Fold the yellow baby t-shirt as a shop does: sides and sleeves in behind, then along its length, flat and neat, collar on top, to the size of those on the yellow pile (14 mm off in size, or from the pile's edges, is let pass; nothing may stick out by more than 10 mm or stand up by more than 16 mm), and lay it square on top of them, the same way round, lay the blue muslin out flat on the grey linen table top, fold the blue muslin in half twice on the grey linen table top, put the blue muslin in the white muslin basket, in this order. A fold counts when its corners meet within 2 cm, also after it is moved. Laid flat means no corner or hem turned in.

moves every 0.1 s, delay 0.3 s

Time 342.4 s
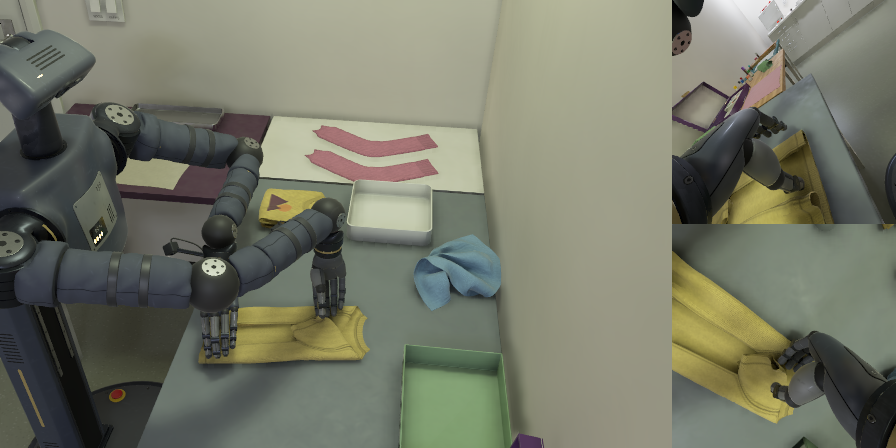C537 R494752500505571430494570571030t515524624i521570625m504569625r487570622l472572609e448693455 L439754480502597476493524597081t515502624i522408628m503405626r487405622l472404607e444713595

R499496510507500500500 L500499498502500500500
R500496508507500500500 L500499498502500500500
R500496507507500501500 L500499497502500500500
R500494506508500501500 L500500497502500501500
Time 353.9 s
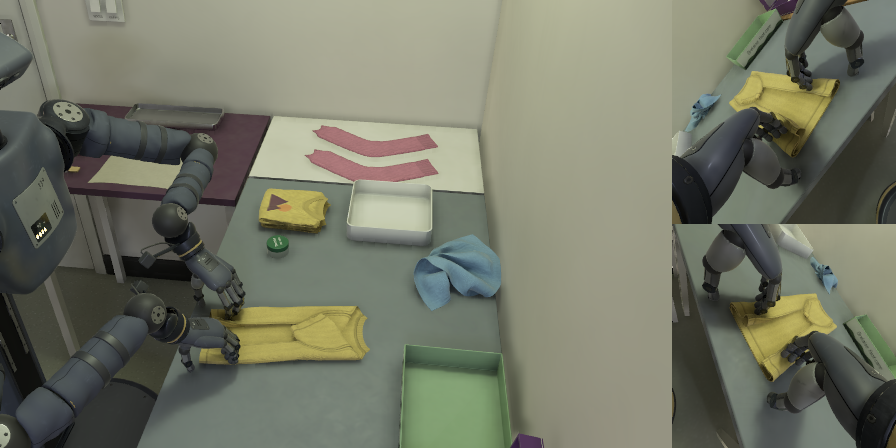C537 R437758471500600500584500554060t515509624i521584625m504584625r487585622l472587609e379710386 L435758507500600500411500546059t515490624i521416625m504416625r487415622l472413609e415713599

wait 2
R500501500
hold
Rm499500500 L500501500
R498501501 L499501500
R497501501 L498501501500501500500r500500499
R495501502500501500500 L496501502
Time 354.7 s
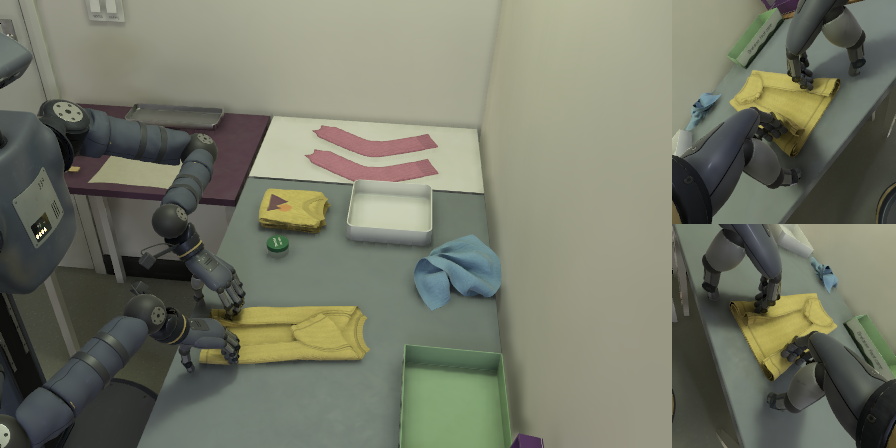C537 R437758471500600500584500554060t515509624i521584625m505585625r487585622l472587609e379710386 L435758507500600500411500545059t515490624i521416625m504416625r487415622l472413609e414714599

R493501503 L494501503500501500500
R491501504500501500500m500499501 L493501504500502501500
R490501504500502501500 L492501504500502501500r500500501
R489501504499502501500 L491501504500502500500
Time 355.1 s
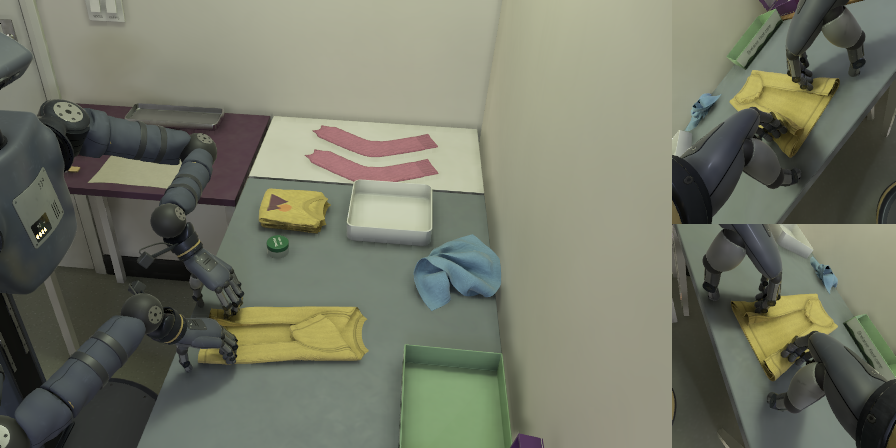C537 R435758471500600500585500553061t515509624i521585625m504585625r487585622l472587609e378710386 L434758507500600500411500546060t515490624i521416625m504416625r487415621l472413609e414714600

R487502505499502500500 L491501505500502500500
R487502505500502500500m501499500 L491501505500502501500
R487502505500502501500 L491501505500502501500
R488502505500502501500 L491502505500502500500
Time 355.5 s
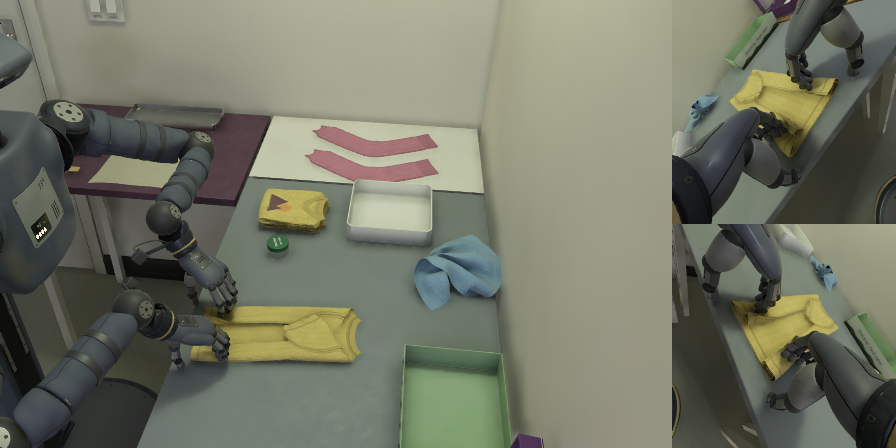C537 R431758473500600500586500551061t515509624i521585625m503585626r487585622l472587609e378712386 L430758509500600500413500549060t515490624i521416625m504415625r487415622l472413609e412714602

R488501505500502501500 L490502505500503500500
R487502505500502501500 L490501505i501500501m499501501
R488502505500502501500i500499500 L490501505501502501500
R487501505500502501500i500499500 L491502505501502501500
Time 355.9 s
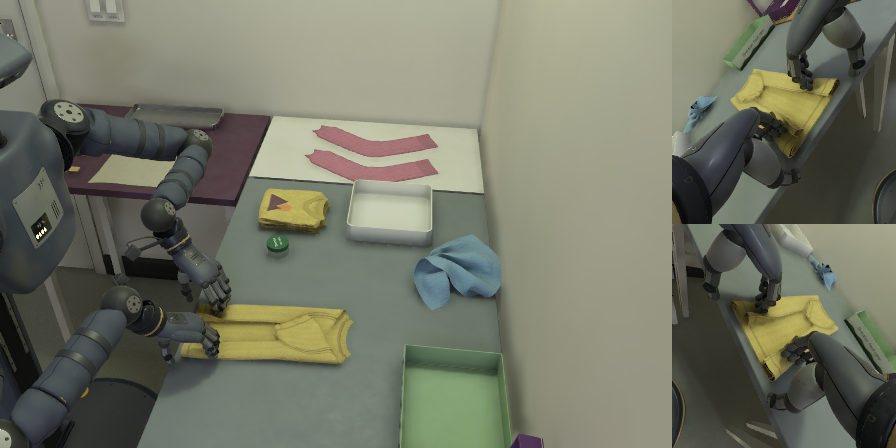C537 R425758475501600500588499548060t515509624i521585625m504584625r487585622l472587609e377714386 L426758511501600499414501552060t515490624i521416625m504415625r488415622l472413609e410714605

R487501505499502501500i500499501 L491502505500503501500i500501500
R488502506499502501500 L490502505m500502500
R488502506500502501500 L490502505500502501500
R488501505500502501500 L491502505501502501500i500501499
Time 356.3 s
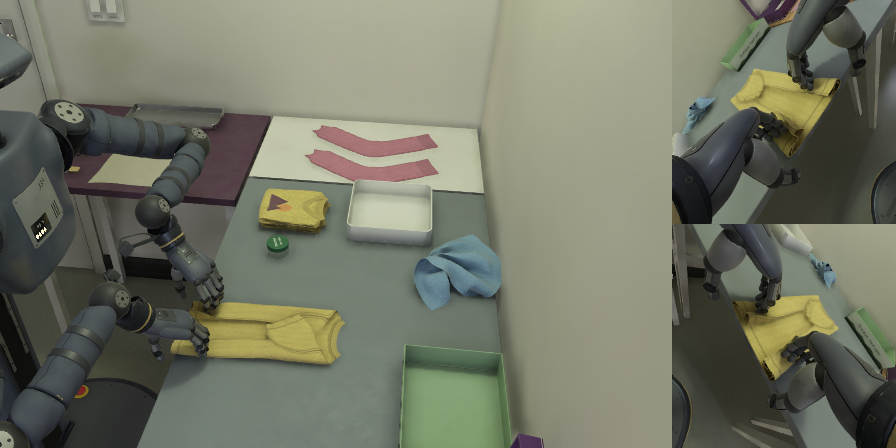C537 R420758477500600500589499545060t515509624i521584625m504584625r487585622l472587609e376716387 L422758513500600500416501555060t515490624i521415626m503415626r487415622l472413609e409714608

R489502504500502501500 L492502505501502501500
R490502504 L493501504500502501500m501502499
R492502503499501500500i501500499m500499500 L494502503
R494502502 L495502502501501500500
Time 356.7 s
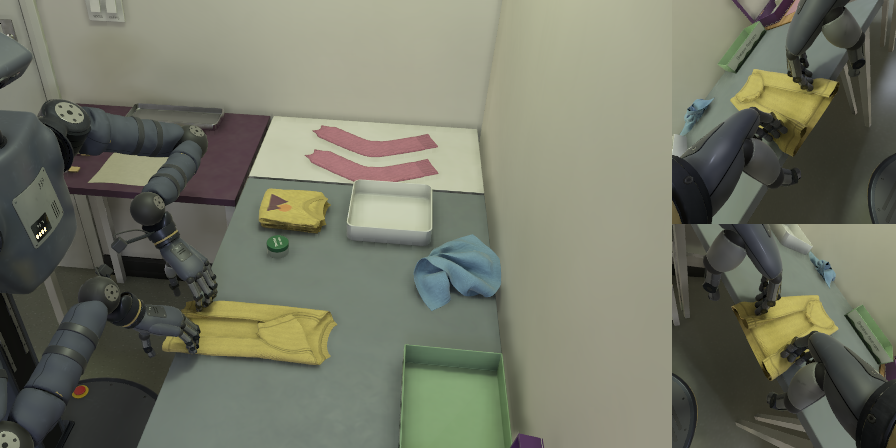C537 R415758479500600500591500542060t515509624i521584626m504584625r487585622l472587609e376719389 L418758515500600500418500557060t515490624i521416625m503415626r488415622l472413609e407714610

R496501501500501501500 L497501502501501500500
R498501501
Lm500501501
hold
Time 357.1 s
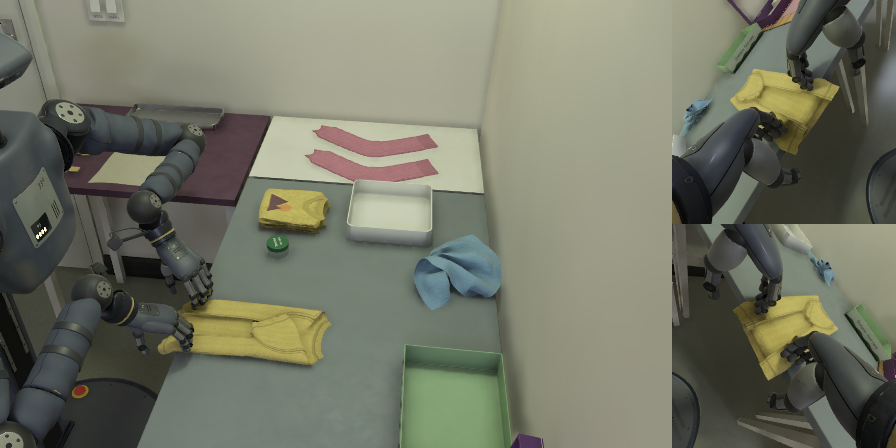C537 R412758480501600500591499541060t515509624i521584625m504584625r487585622l472587609e376721391 L416758516500600500419501559059t515490624i521416625m504416625r488415622l472413609e405714612

Li500500501m500500501
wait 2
Ri499500500
hold
R500502500i499500501m499500501 L500502500
Re498496500 Li500499499e498497500
Re496492500 Le496493501
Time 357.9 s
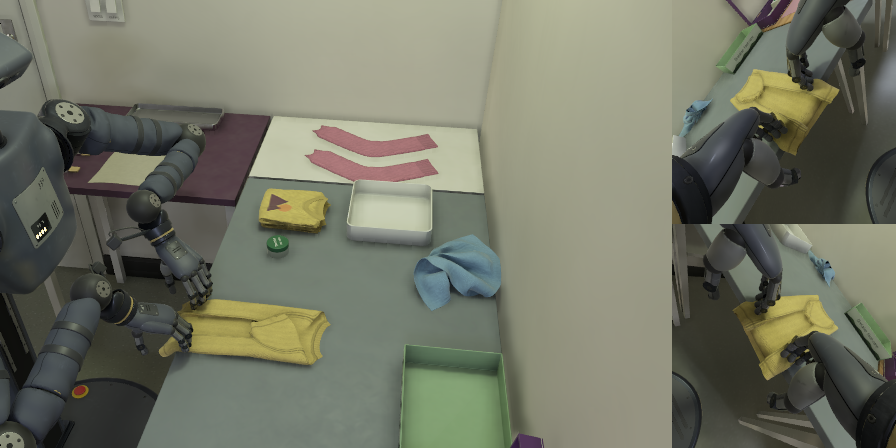C537 R411758480501600500592500540060t515509624i521584625m504584625r487585622l472587609e376721391 L415758516500600500419501559059t515490624i521416626m504416625r488415622l472413609e405714612

R501503500e494490500 Le495491501
Ri501500500e494489500 Lm499500500e495491501
Rm501501500e494489500 Le495490501
R500502499i501501499e495491500 Le496492501
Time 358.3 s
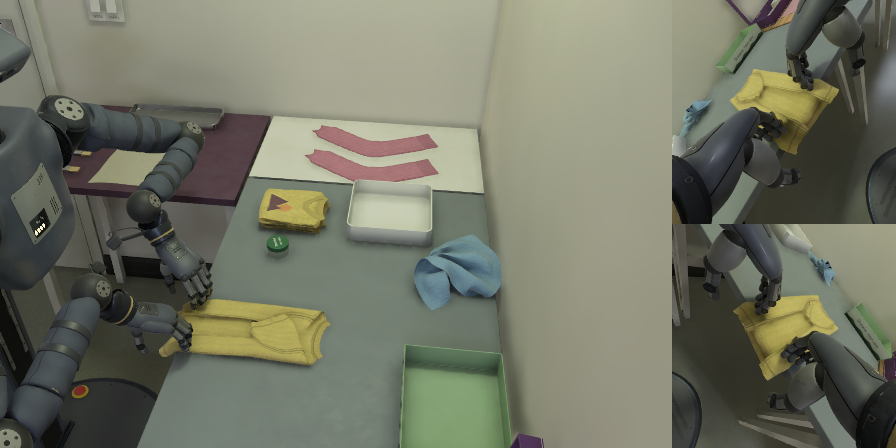C537 R411758481501600500592500540060t515509624i520584626m503584626r487585622l472587609e375720391 L415758516500600500419500559060t515490624i521415625m504416625r488415622l472413609e404712612

Re497494500 L501501500
Li500501500
Li500501501
hold
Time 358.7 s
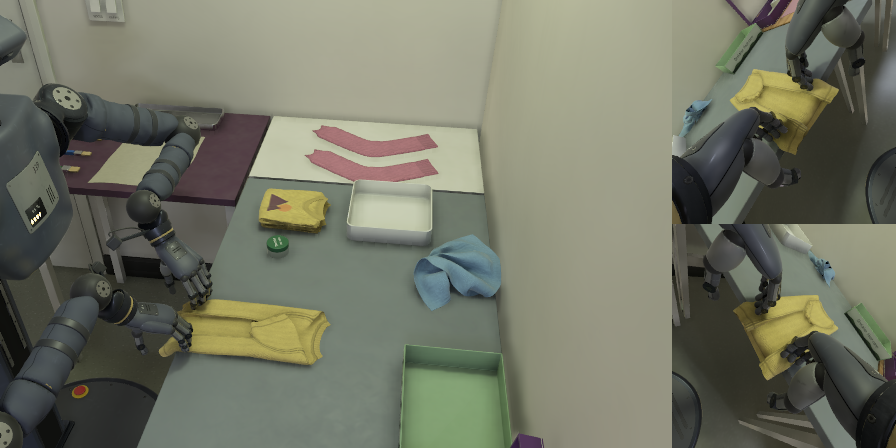C537 R411758480501600500592500540060t515509624i521584625m504584625r487585622l472587609e373715391 L415758516500600500419500559060t515490624i521415625m504416625r488415622l472413609e402708612

Lm501500500
hold
R500500500500500500500
hold
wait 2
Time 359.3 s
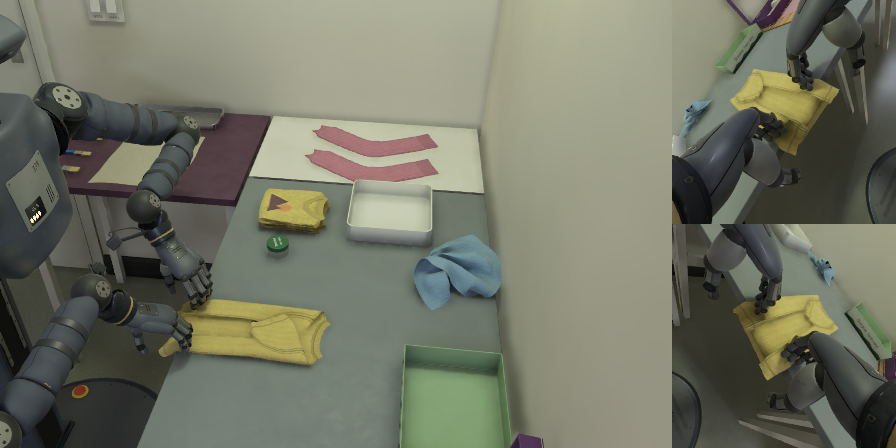C537 R411758480501600500592499540060t515509624i521584625m504584625r487585622l472587609e372714391 L415758516500600500419500559059t515490624i521416626m504416625r488415622l472413609e402708612

R500500500 Lm500499501
Li500499499
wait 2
Rm500499499
Rt500496500i500504500m500504499r500504500l501501500 L500501500500500500500t500504500i500495500m499495500r500496500l501499500
R501502500500500499500 L500501500499500499500m499494500
R501502500501500498500m500505500 L500501500498500498500i500495500m499494500
R500500500502500497500 L500500500498500498500m500496500
R499500500502500496500 L499500500497500497500
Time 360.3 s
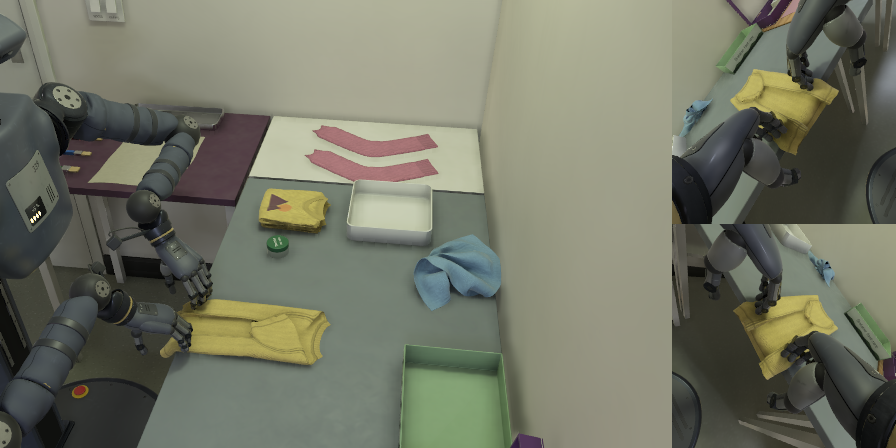C537 R411758480501600500592499540062t515508624i521585625m504585625r487586622l472587609e372714391 L415758516501600500419501559061t515491624i521415625m504415625r487415622l473413609e402708612

R499500501502500495500 L499500500496499495500i500501500
R498500501503500493500m500500501 L498500500496499494500m501500500
R497500500504501492500m500499500 L498500501495500493500m500502500
R497500500504501491500m500498500 L498500501494499492500
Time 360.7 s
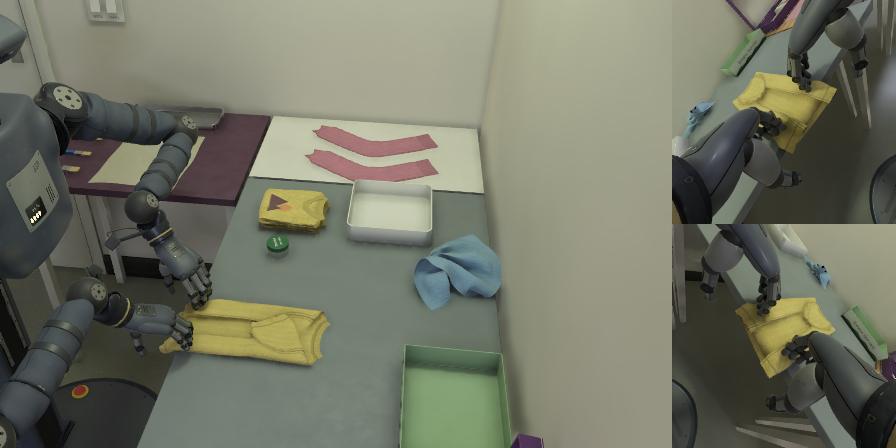C537 R411758480505600502591494540069t515505624i521588625m504590625r487589622l473588609e370715390 L415758516504600496420506559069t515494624i521410625m504409625r487412622l473412609e400708614

R498500501504501490500 L497500500494499491500m500502500
R498501501505501489500 L497501500493499490500
R497502500505501488500 L497501500492499490500
R496503500505501488500 L496502500492499489500
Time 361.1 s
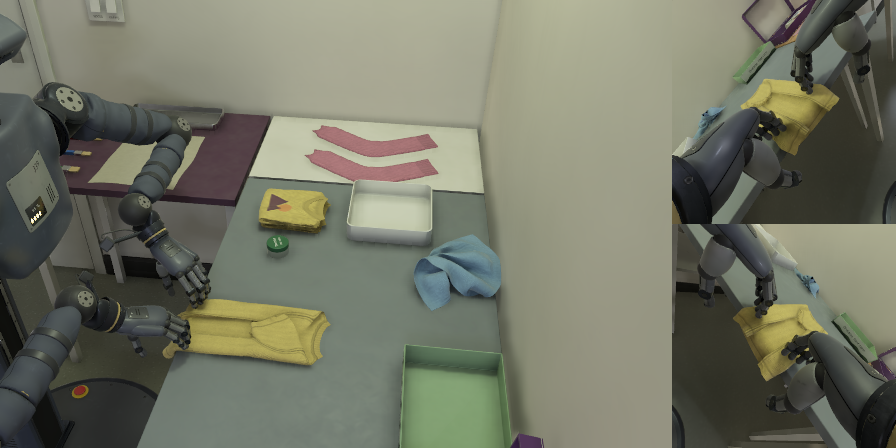C537 R411758481517598507590481539069t515505624i521588625m504589625r487589622l473588609e364716388 L415758516515598489420519557068t515494624i521411625m504410625r487411622l473412609e394711617

R496504501505501487500 L496504500493498488500
R497505501505501487500 L497506500492498488500e484508503
R497506500505501487500 L497506500492499489500
R498505500505502487500e485505502 L498506500493499489500
